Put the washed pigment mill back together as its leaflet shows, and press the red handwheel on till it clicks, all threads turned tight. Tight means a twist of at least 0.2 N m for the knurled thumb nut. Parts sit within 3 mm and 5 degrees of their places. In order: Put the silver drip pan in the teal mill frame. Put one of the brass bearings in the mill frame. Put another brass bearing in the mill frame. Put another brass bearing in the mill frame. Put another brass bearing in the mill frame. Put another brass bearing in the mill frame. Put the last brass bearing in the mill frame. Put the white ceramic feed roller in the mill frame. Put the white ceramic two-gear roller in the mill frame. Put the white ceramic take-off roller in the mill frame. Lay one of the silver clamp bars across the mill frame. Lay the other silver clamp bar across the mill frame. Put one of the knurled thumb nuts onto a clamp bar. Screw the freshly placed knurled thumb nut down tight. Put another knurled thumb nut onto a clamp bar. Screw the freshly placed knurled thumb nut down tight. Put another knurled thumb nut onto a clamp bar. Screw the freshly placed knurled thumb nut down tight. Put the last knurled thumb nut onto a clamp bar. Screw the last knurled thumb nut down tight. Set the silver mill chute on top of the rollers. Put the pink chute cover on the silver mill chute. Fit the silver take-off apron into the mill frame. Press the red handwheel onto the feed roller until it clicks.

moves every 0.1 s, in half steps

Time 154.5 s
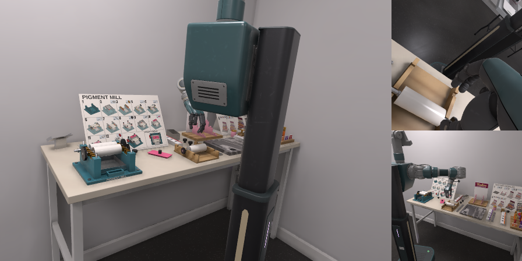C513 R508566538498600501564502423052t515513624i524580625m506580626r490540566l479539559e563489544

R525562519497498494500e486510504
R511570507500498496500e476512505
R504562500e476514505
R502548498e478510505
R502526498e492508501
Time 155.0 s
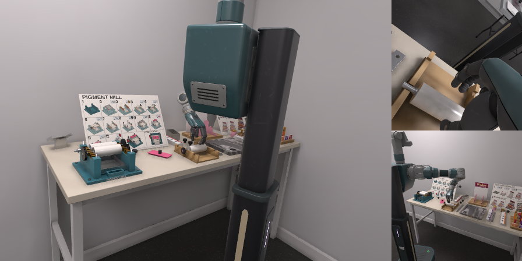C513 R510581541500600500564500423052t515513624i524580625m506580626r490540566l479539559e558492545

Re498504500
R501500496
hold
hold
hold
R498506496500502502500
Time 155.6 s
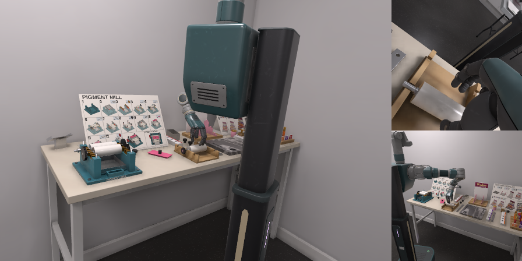C513 R510582540500600500564500423052t515513624i524580625m506580626r490540566l479539559e558492545

R495512495500504502500
R497520494
R500524496
R502526498
R502524498
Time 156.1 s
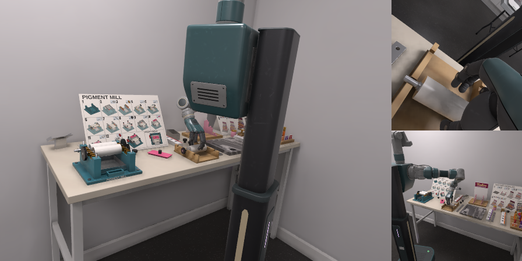C513 R509588540500600500563500422052t515513624i524580625m506580626r490540566l479539559e556494546

R502518498
R501512496
hold
hold
R500500498t500503500i500497500m500497500
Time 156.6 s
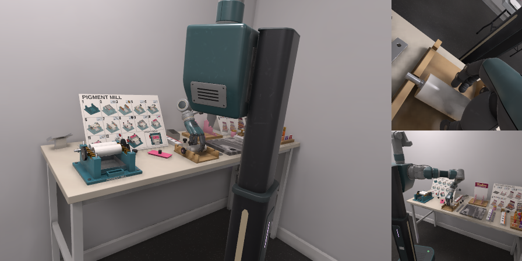C513 R509590540499600500563500422052t515513624i524580625m506580626r490540566l479539559e555496546

Rt500505500i500495500m500494500
Rt500505500i500495500
Rt500505500i500495500m500494500
Rt500504500i500495500m500494500
Rt500504500i500495500m500494500
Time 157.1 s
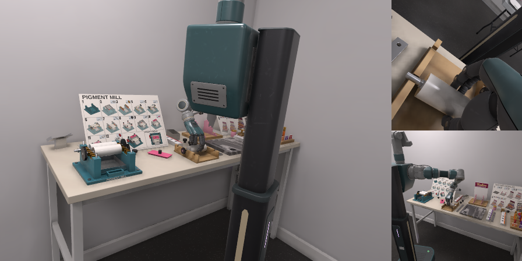C513 R509590540499600500563500422038t515520625i524573626m506573626r490540566l479539559e554496546

Rt500504500i500499500m500500499
Rt500505499i500497499m500496498
Rt501518496i499491498m500490496r500500498l500501498
Rt503529491i498484496m499483494r500500497
Rt503532489i498482495m499481493l501500497
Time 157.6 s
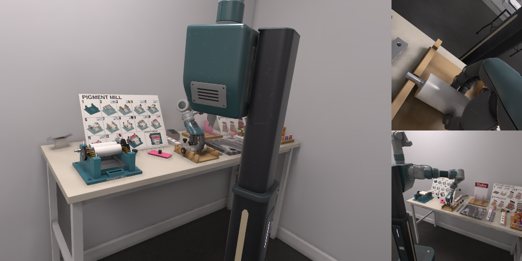C513 R509590540499600500563500422034t515522624i524572625m507572625r490540564l479540558e554496546

Rt503532489i498482495r500500497l501500498
Rr500500497l501501498
Rl500500498
Rr500500497l500500498
R500496498
R500490498r500501497l500501498
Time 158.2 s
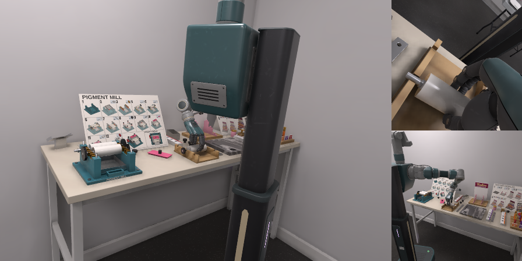C513 R509590540499600500563500422034t515523624i524571625m506571625r490540559l479540554e554496546

R500480498
R501464496
R501448496m499482494r500501498l500501498
R500426496
R498414496
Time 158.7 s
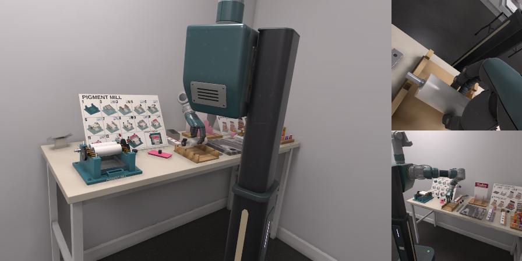C513 R509578540499600500563501422033t515522624i523571625m506571626r490541556l478541551e559493545

R493410493502500500500t503533488r499502499e524472497
R486416486504500501500
R472432469507500505500
R456452451511500509500
R438472435516500512500
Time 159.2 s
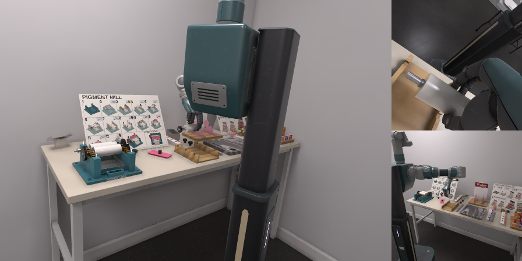C513 R502562533495600507563509423033t515523624i523571625m506571626r490543556l478542551e562488545

R426486425518500516500
R421496419518500518500e441496511
R421498417520500518500e429492509
R421498415520500518500e416492506
R421498415520498518500e410496503
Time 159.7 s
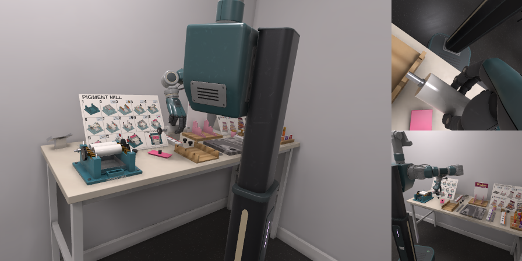C513 R481562513481595524560531426033t515523624i523571625m506571626r490543556l478542551e545486547

R421498417520498518500e403496498
R421498417518500518500e394498489
R421496415519500520500e389498480
R421498415521500520500e386500472
R421498417520498518500e382502462
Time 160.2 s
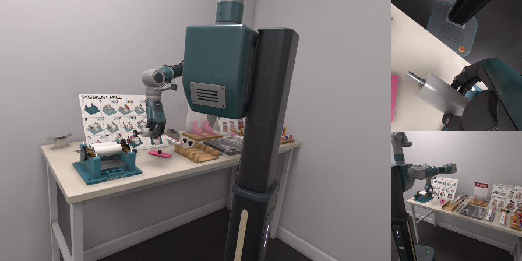C513 R462562495468586539555551433033t515523624i523571625m506571626r490543556l478542551e516486543

R421496417520498518500e383496452
R421498417520500518500e384494440
R423502417520500518500
R421500419518498518500
R426502421518498518500
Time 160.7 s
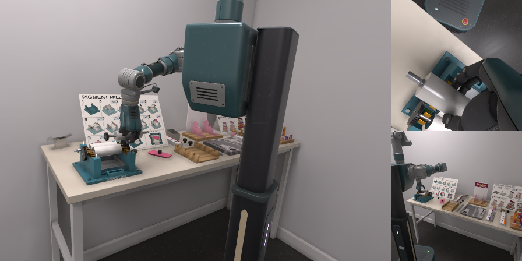C513 R438562473455571554545571446033t515523624i523572625m506571626r490543556l478542551e486486527

R437510431516500516500
R449520444514500512500
R467534464509498509500
R481540478505498505500e475522465
R493538491t502532489
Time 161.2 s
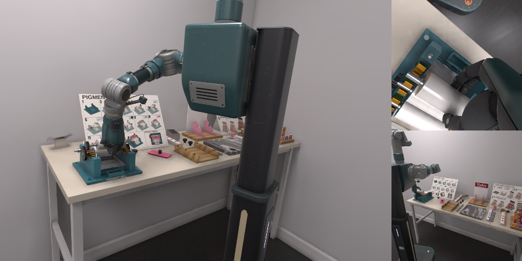C513 R427570463449561561539579453033t515523624i523572625m506571626r490543556l478542551e472491511

R500530496
R504516498500500500500
hold
hold
R500502502
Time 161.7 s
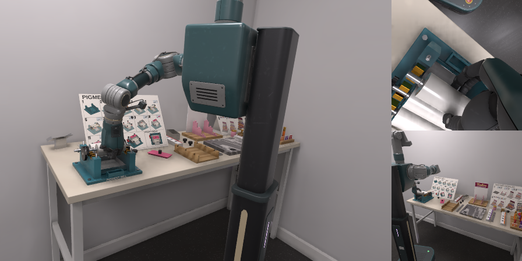C513 R427573463449562560539579453033t515523624i523572625m506571626r490543556l478542551e471493510

R499506506
R500510504
R502510500
R501512496
R501514496
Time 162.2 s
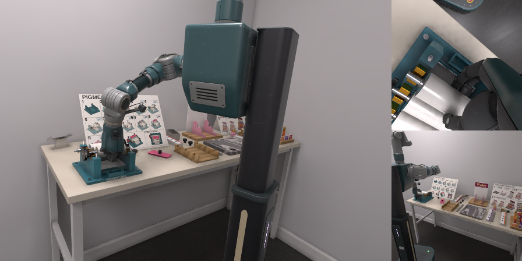C513 R427576465449562560539579453033t515523624i523572625m506571626r490543556l478542551e472495510

R501514496
R502512498
R502508498
R502504498
R502500498
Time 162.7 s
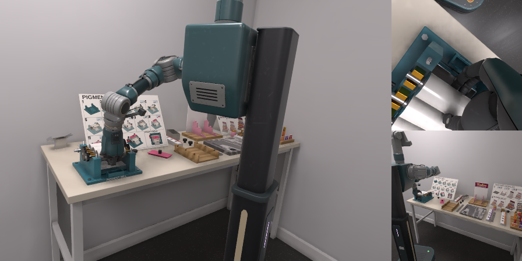C513 R427580465449562560539579453033t515523624i523572625m506571626r490543556l478542551e472497510

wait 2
R502500498t500517496i499491498m500490497
Rt500501500i500500501m500499500
Rt500499500i500501500m500501500
Rt500499500i500502500m500502500
Rt500499500i500502500m500502500
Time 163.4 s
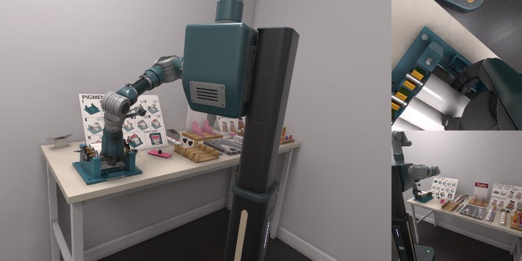C513 R427580465449562560539579453038t515520625i523574626m506574626r490543556l478542551e472498510

Rt500498500i500503500m500503500
Rt500492500i500508500m500507500r500498504l500499503
Rt500493499i500505499m500505499r500499504
Rt500496500i500502500r500498507l501498506
hold
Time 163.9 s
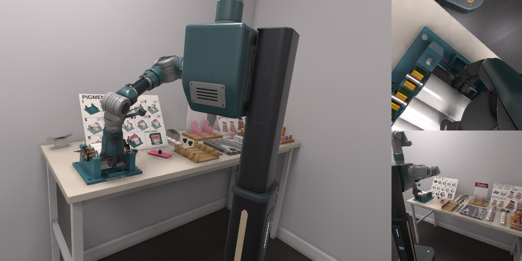C513 R427580465449562560539579453051t515513624i523580625m506579625r490541560l478540554e472498510

Rr500500504l500500503
Rr500500502l500500502
Rr500500502
hold
Rr500500502l501500501
R503496496
R507490489
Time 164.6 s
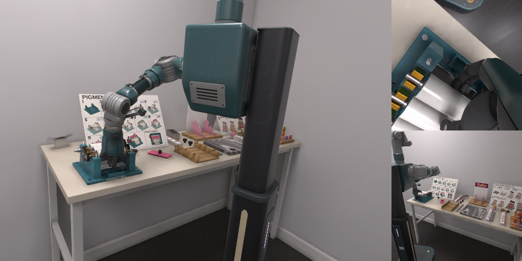C513 R427580464449562560539579453050t515514625i523579626m506579625r490541566l479539559e472498510

R512484482
R517480478
R519480477
R516482482
R510488487
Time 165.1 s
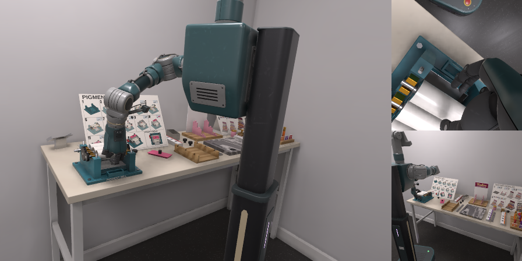C513 R431575460449562560539579453050t515514625i523579626m506580625r490541566l479539559e471496509

hold
R501498496
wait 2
Ri500502500m500499500
Rt500494501i498508501m500490497
Rt500485501i495518501m499471479
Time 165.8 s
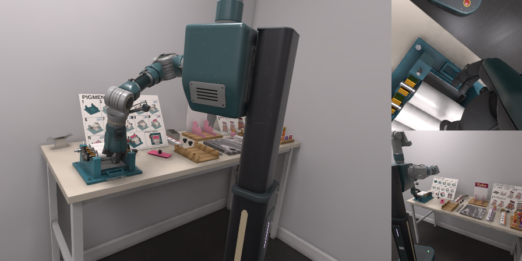C513 R432574459449562560539579453053t515511625i522584627m506573623r490541566l479539559e471495508

Rt500478499i494522499m500466459
Rt501480497i494517496m500478460
Rt500488497m501493472
hold
Rm501499494
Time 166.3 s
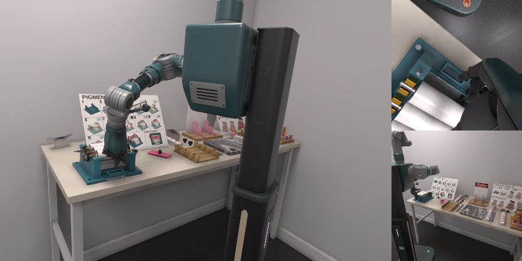C513 R432574459449562560539579453070t515488623i516601625m506544577r490541566l479539559e471495508

hold
hold
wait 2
R502486498
R502472500
R505460505
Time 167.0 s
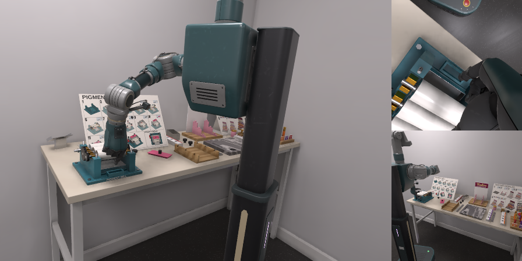C513 R432572459449561560539579453069t515488623i516601625m507543575r490541566l479539559e471494509

R512458515498500496500t500509502i499498500
R524460533493500493500t500514502i499493500
R537468552489500489500t501516499i500490500
R551480570484500488500t500513494e573478584
R561490585482500484500t500511487i500491491
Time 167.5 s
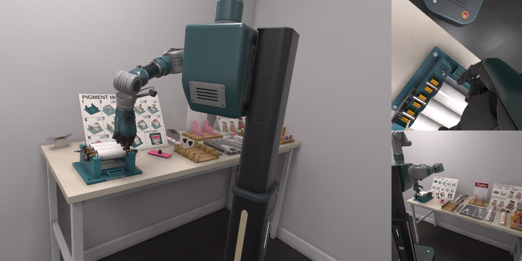C513 R437563467452568556543574448049t515503624i515592626m507543575r490541566l479539559e481488522

R566496593480498482500t500511485i500489484
R566496593480498482500t501510488i501489483
R566498593482500482500t502512494i502491490
R566498591481500480500t502512497i502490496
R566498591481500480500t501511499i501490499
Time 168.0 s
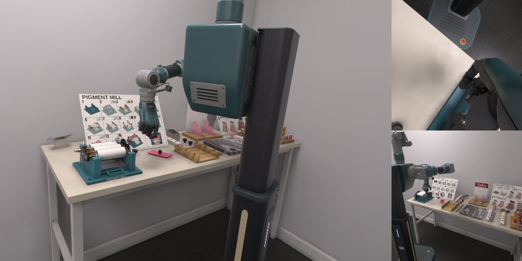C513 R457563493464584540555554436021t517523607i517574608m507543575r490541566l479539559e511487542

R564498593481500480500t500502499i500499499
R564498595481500480500t500502498i501495498m500500498r500500498l500500499e602496524
R566498593479498480500t500495500i501496500m499500500r500499500l500500501
R566498593480498482500t500500501i500496501
R566500591482498482500t500502501i500497501m500500501l500500501
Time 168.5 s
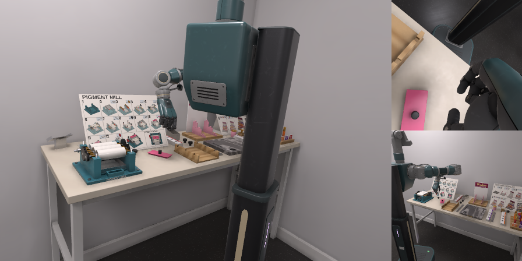C513 R474563517479595523563531429014t517525606i518566607m506543574r490540566l478539560e538487547

R564498593481500480500
R564498591481500480500t500501499e542500501
R564500591481498480500t501508497i501492497m500500498r500501498l501500498e532500498
R561506585484498482500t501501500i500500501m500501500r500501500l501500500e520500500
R551522570486500486500t500503499i500497499m500500499r500500499l501500499
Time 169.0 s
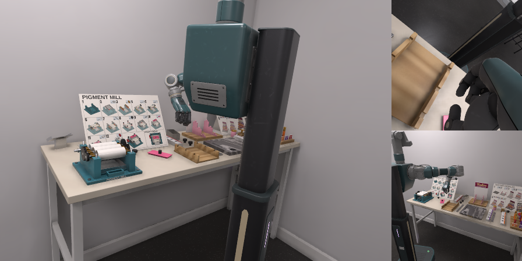C513 R491564541494600505567508426004t518532605i518560606m506543573r490540565l479539559e549487547

R539538554491500489500t500498502i499504502m500500501r500500501l500500501
R524556531495498493500
R514564514497498494500t500498501
R506560503i500501500
R502546498
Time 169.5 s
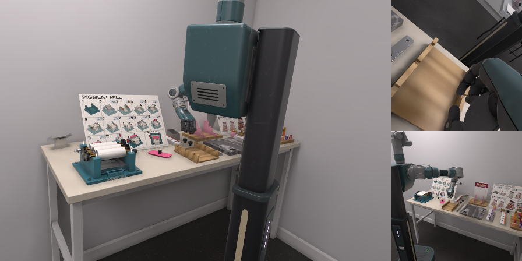C513 R497577549500600499567499426009t518530606i518564608m506543574r490540566l479539560e545493547

R500524496
hold
hold
hold
B500499500
B499496500
